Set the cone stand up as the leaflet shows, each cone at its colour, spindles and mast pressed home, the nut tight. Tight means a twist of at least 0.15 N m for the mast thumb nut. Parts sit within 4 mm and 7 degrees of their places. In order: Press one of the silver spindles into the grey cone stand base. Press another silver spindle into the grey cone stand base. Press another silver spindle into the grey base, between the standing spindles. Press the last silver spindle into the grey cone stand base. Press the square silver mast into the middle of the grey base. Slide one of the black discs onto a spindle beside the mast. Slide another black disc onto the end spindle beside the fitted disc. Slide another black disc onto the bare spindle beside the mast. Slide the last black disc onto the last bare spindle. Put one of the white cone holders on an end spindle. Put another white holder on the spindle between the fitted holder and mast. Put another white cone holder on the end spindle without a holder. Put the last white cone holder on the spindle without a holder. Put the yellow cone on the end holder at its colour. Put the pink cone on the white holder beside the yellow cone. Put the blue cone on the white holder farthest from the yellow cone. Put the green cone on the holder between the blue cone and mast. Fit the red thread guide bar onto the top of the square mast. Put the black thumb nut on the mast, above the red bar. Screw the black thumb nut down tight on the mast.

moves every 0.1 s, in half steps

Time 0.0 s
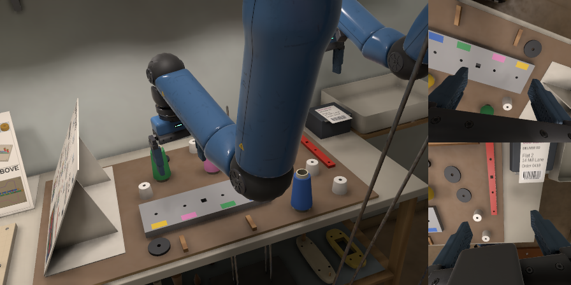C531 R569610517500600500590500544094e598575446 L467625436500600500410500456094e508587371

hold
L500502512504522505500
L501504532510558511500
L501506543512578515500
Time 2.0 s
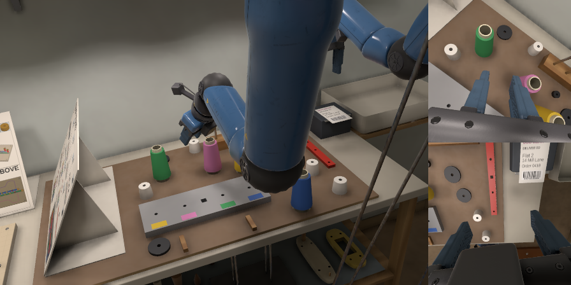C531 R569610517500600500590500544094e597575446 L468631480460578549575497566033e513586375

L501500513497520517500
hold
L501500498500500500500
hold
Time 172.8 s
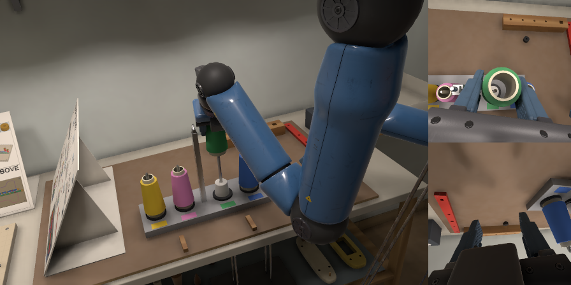C531 R550648466461579548422500437060e650615417 L487616462492579561599500513049e532616374

L501510498
L501518498
L501528498
L500552500
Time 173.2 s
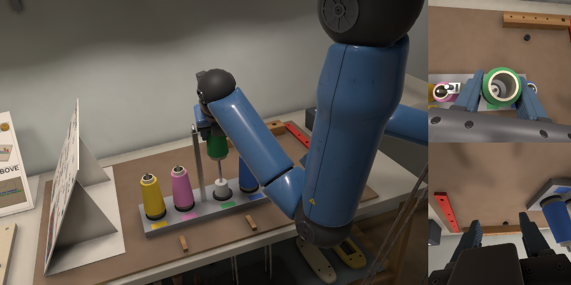C531 R550648466461579548422500437060e650615417 L487620461492579561599500513049e534616372

L500574500
L501584498
L501584498
L500584500
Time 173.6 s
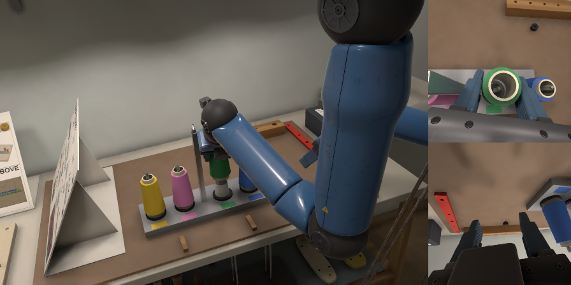C531 R550648466461579548422500437060e650615417 L487638462492579561599500513049e539617366

L500580500500500500510
L501552498500500500505
L500522497
hold
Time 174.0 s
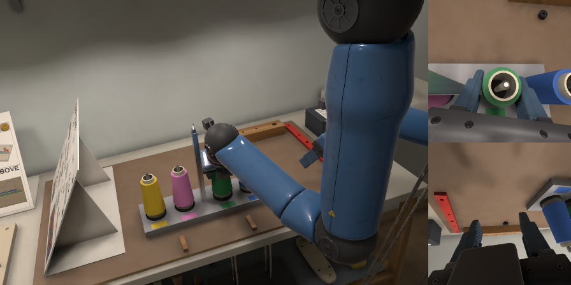C531 R550648466461579548422500437060e650615417 L487650461492579561599500513051e541617363

L500500500
hold
hold
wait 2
R505510525491504492500 L501464498
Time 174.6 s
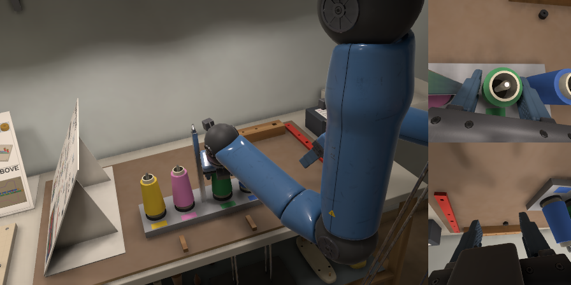C531 R550648466461579548422500437060e650615417 L487651462492579561599500513054e541617363

R511520553480510484500 L501432496
R512524564474512481500 L501432486
R514524565474512481486 L502448473
R514524565474514481500 L500474449500496500500
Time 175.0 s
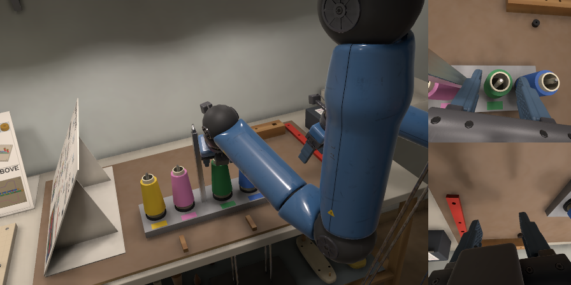C531 R553653478475590535418499443060e636617419 L488637458492579561599500514054e540617364

R514524565474514481500 L494496428500492500500
R514522565473512483500 L472508418500482500500
R512520564473512483500 L446514415500472500500
R512522564471514484500 L431518418500468500500
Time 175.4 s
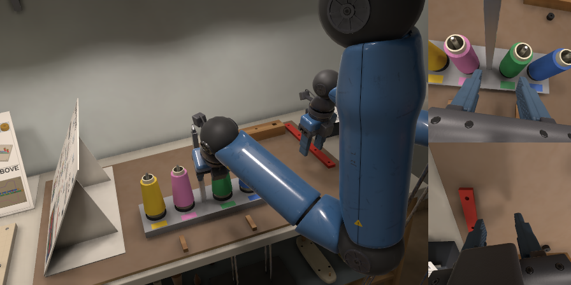C531 R556657491488597519413499451046e621616431 L483637443486579560597500524054e549616357

R512522564470514483500 L424520420500466500500
R511520566471512484500 L422520418499466502500
R511520566472512487500 L422522416497466500500
R512520564470514486500 L425520415498464499500
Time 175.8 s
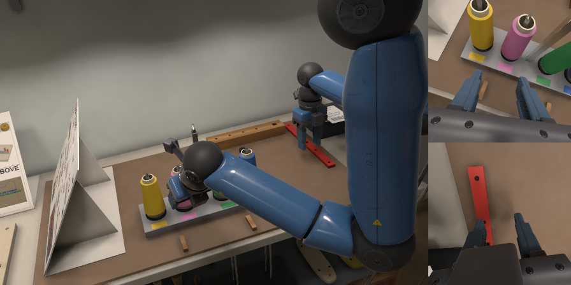C531 R558663507502600494408499461046e608610449 L465642423470579554587500549054e553616358

R512518561472514487500 L425518415499464502500
R510516554474510491500 L426518419499468502500
R509514549476510491500 L431518423499470502500
R505508532485506493500 L438514431499470502500
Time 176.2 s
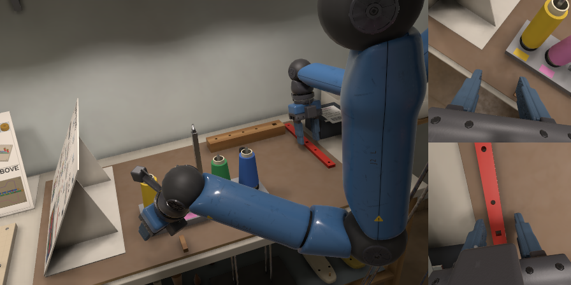C531 R561667519508596475405500468046e599596470 L451645407459579546574499567054e550616362

L444514439498474499500
R503500500500500500500 L463508457500484500500
L487502481499492502500
hold
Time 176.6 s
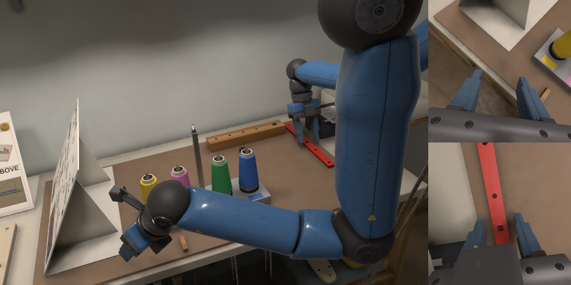C531 R561667521510595470405500470046e598593473 L441648396452579539563500578054e547617363

hold
hold
hold
hold
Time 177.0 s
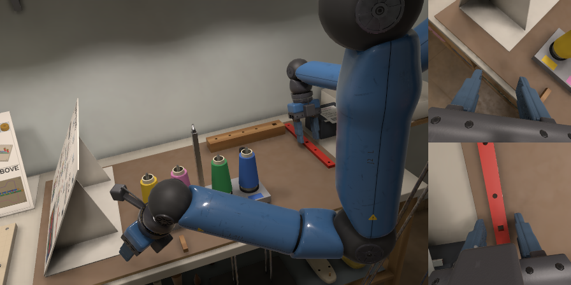C531 R561667521510595470405500470046e598593473 L441648396452579538563500578054e547617363

L498502499
hold
hold
R502512501500502500500
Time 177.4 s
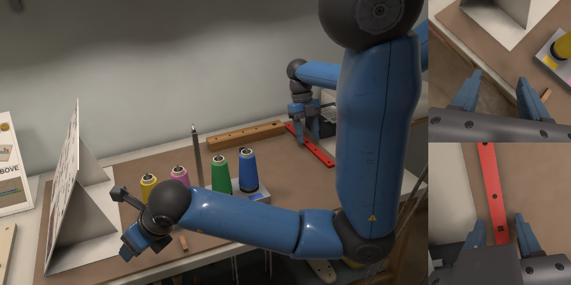C531 R561667521510595470405500470046e598593473 L441648396452579538563500578054e547617363

R503524500500502500460
R503522500500502500460
R500512500502500501460
R499504502502500501460
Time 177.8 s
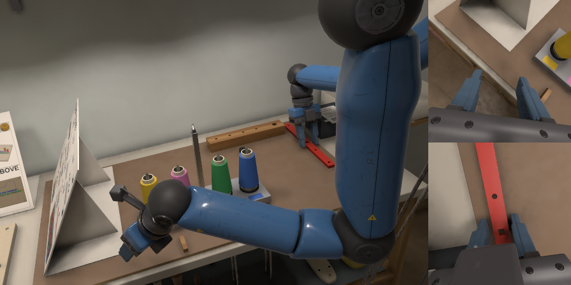C531 R562671521509595470404500471037e598593474 L441648396452579538563500578054e547617363

R500500500500500500471
R500500500
hold
hold
hold
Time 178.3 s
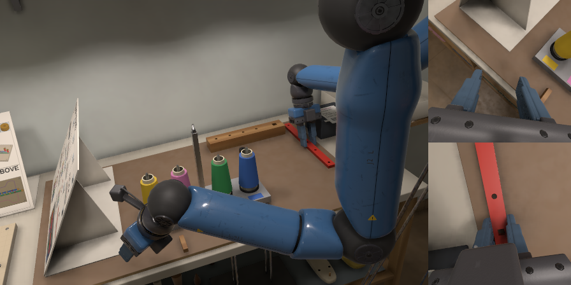C531 R561672521509595471404500471023e598593474 L441648396452579538563500578054e547617363

R496466499500502500500
R487434500500504500500
R463426498500512500500
R437432498497522500500
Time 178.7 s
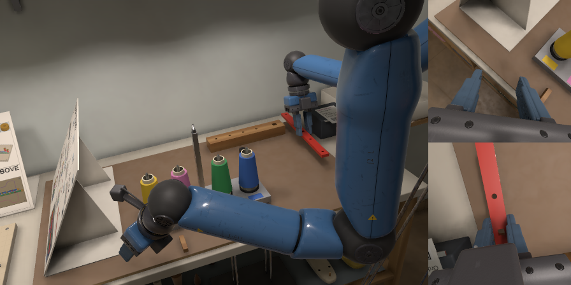C531 R556659521507595470402500478023e597594473 L441648396452579538563500578054e547617363

R414438497497530500500
R401444494500534500500 L499500502
R400448490500534500500
R400448486500536500500
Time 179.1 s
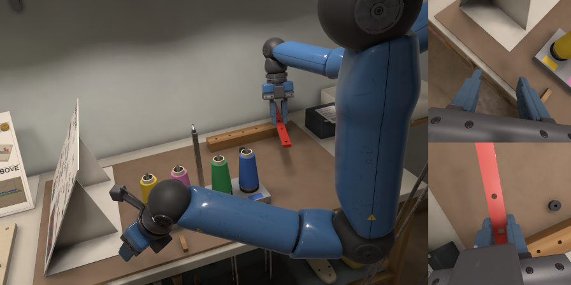C531 R534647520499595469400501504023e587584476 L441648396452579538563500578054e547617363

R401448479502536501500
R403448473502536501500
R404448466499536502500
R408448458499536502500
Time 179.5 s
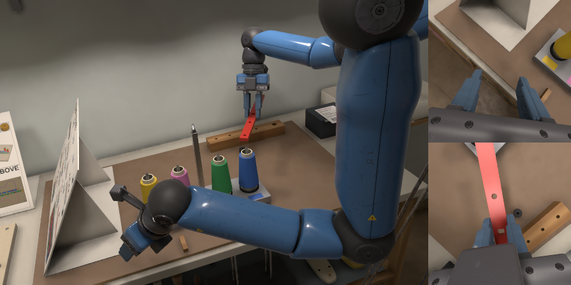C531 R513636513491595470405500531023e577576476 L441648396452579538563500578054e547617363

R413450452500536500500
R416450447500534500500
R423448440500534500500
R428448431499536502500
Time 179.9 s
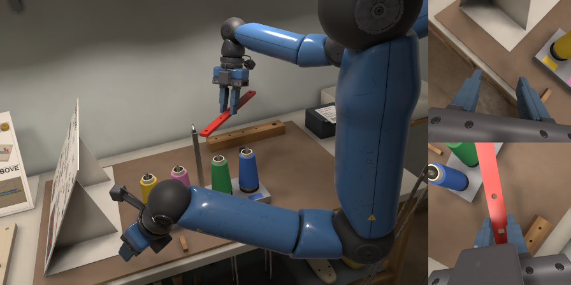C531 R495625501483595474417500555023e569574469 L441648396452579538563500578054e547617363

R434448426499536502500
R441450421500536500500
R448450419500536500500
R453450415500536500500
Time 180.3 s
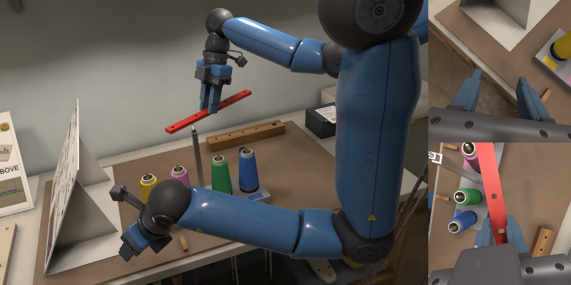C531 R482613483476595480435500576023e565576459 L441648396452579538563500578054e547617363

R458450412500534500500
R465450410499534502500
R471454409497536500500
R474464412498534499500
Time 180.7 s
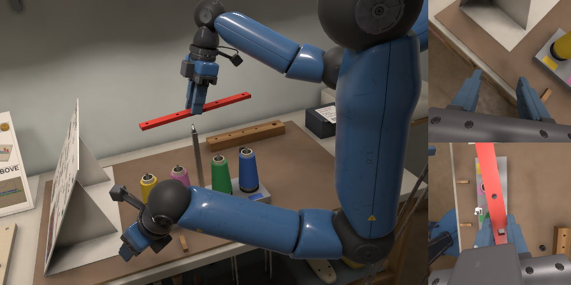C531 R474603463472595487458500591023e561578448 L441648396452579538563500578054e547617363

R480488427500528500500
R486510447500520500500
R494512472
R499504494499502502500
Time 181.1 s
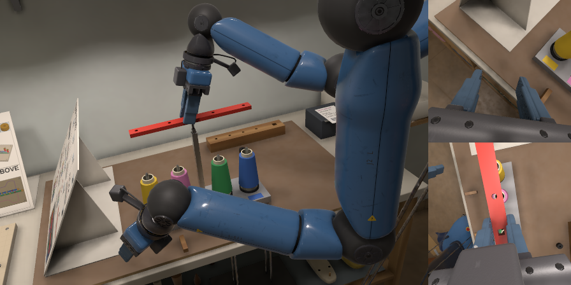C531 R472604453471595491470500595023e560580441 L441648396452579538563500578054e547617363

hold
R502498501500500500500
hold
R498504499
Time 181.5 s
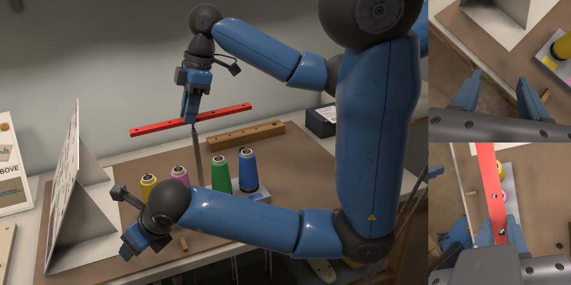C531 R472604454470595491470500595023e560580441 L441648396452579538563500578054e547617363

R497510500500502500500
R500514500
R502516501
R502520501
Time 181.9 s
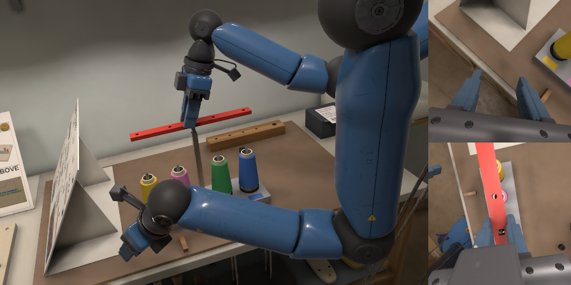C531 R471608454470595491471500596023e561581440 L441648396452579538563500578054e547617363

R502524501
R501520498
R500514500
R500506500
